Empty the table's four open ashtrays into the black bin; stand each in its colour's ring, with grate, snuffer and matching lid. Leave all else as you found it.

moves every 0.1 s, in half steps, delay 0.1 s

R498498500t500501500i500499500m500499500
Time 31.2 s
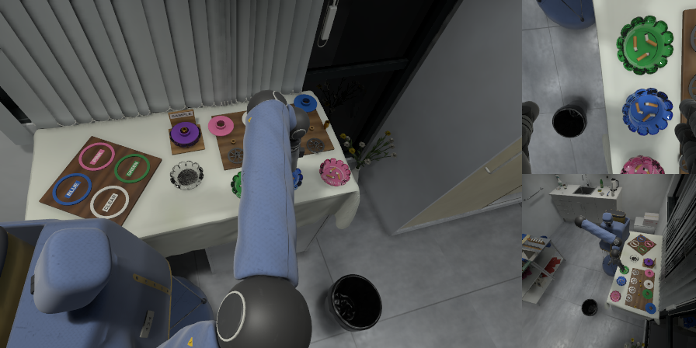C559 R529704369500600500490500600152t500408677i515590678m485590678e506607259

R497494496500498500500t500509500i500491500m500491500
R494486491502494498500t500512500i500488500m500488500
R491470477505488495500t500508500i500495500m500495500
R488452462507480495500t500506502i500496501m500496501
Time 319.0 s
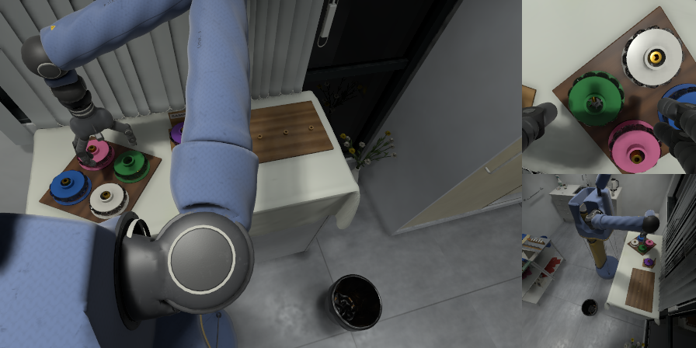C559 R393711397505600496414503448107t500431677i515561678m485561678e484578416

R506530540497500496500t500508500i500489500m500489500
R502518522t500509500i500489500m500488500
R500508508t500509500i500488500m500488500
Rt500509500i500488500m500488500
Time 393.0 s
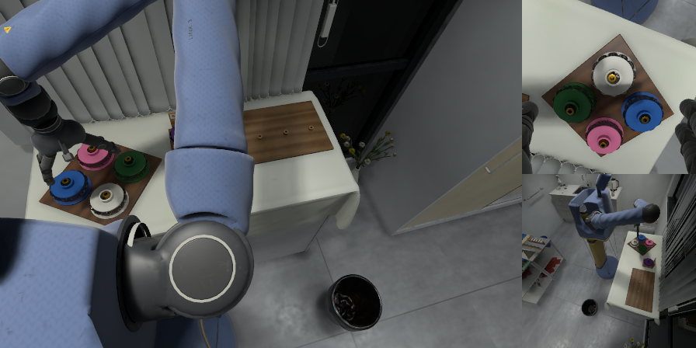C559 R387686367496600508414500448152t500407677i515590678m485591678e477561409

R497498496
hold
hold
hold
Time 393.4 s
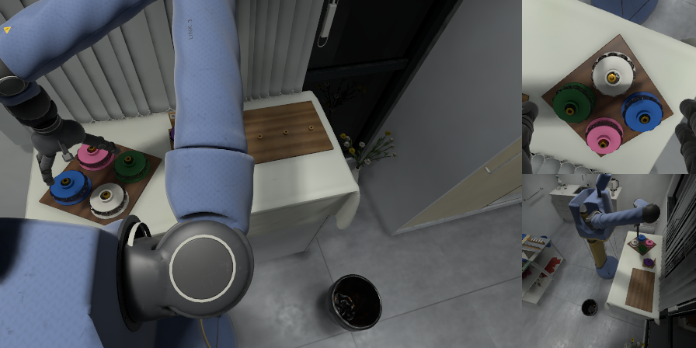C559 R387686366496600508414500448152t500407677i515590678m485591678e477561409

hold
hold
hold
hold
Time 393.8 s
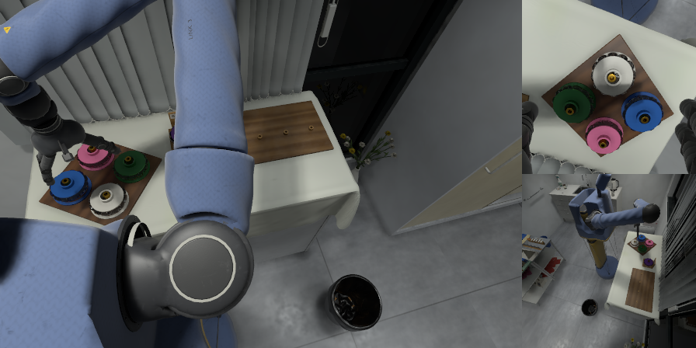C559 R387686366496600508414500448152t500407677i515590678m485591678e477561409

hold
hold
hold
hold
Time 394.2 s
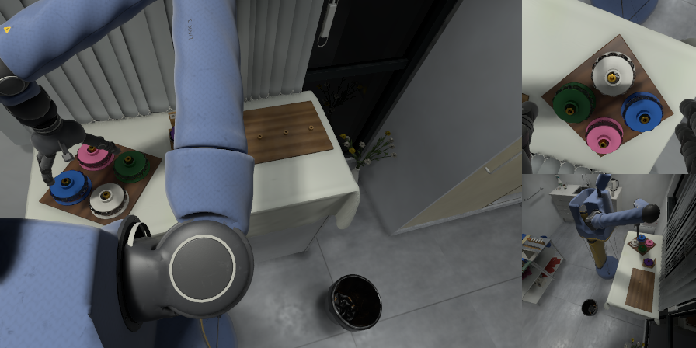C559 R387686366496600508414500448152t500407677i515590678m485591678e477561409

hold
hold
hold
hold
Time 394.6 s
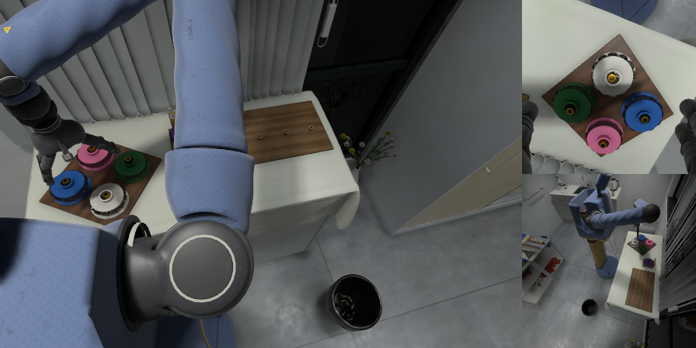C559 R387686366496600508414500448152t500407677i515590678m485591678e477561409

hold
hold
hold
hold
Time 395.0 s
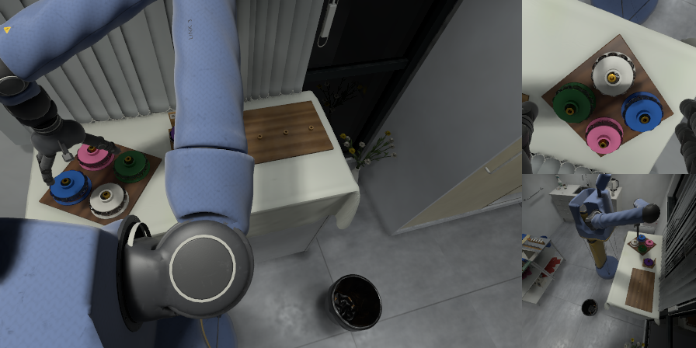C559 R387686366496600508414500448152t500407677i515590678m485591678e477561409

hold
hold
hold
hold
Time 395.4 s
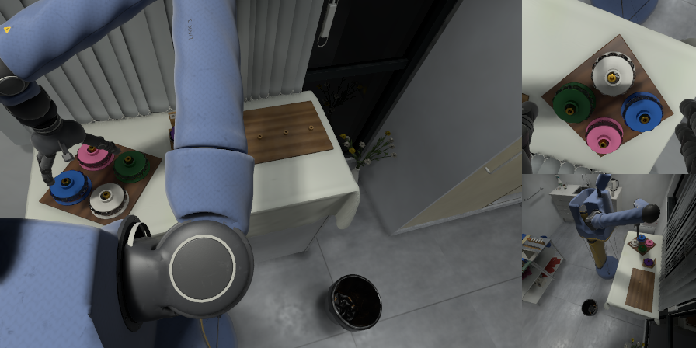C559 R387686366496600508414500448152t500407677i515590678m485591678e477561409

hold
hold
hold
hold
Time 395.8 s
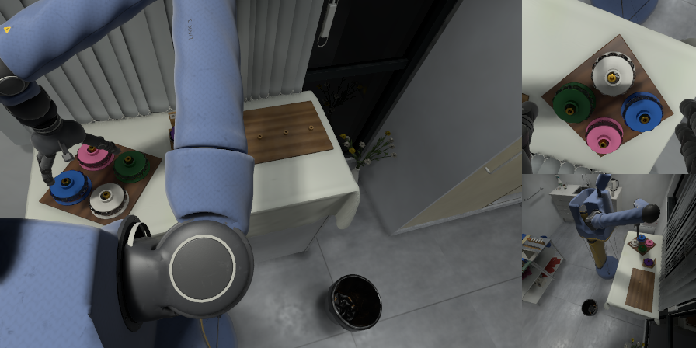C559 R387686366496600508414500448152t500407677i515590678m485591678e477561409

hold
hold
hold
hold
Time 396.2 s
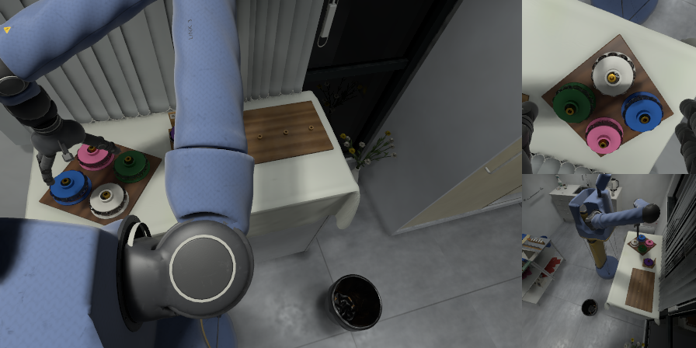C559 R387686366496600508414500448152t500407677i515590678m485591678e477561409

hold
hold
hold
hold
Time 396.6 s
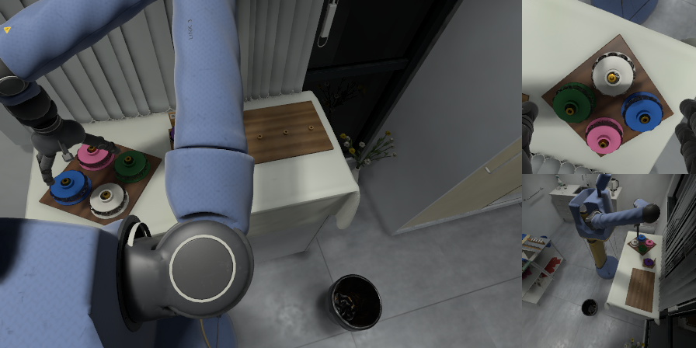C559 R387686366496600508414500448152t500407677i515590678m485591678e477561409

hold
hold
hold
hold
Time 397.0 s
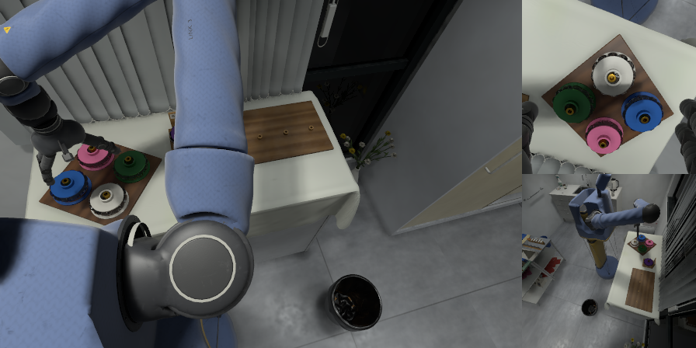C559 R387686366496600508414500448152t500407677i515590678m485591678e477561409

hold
hold
hold
hold
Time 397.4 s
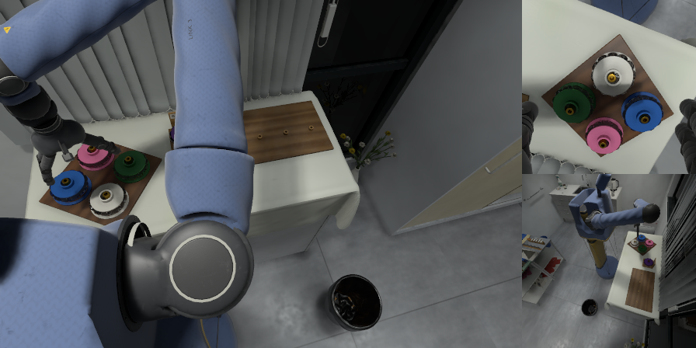C559 R387686366496600508414500448152t500407677i515590678m485591678e477561409

done
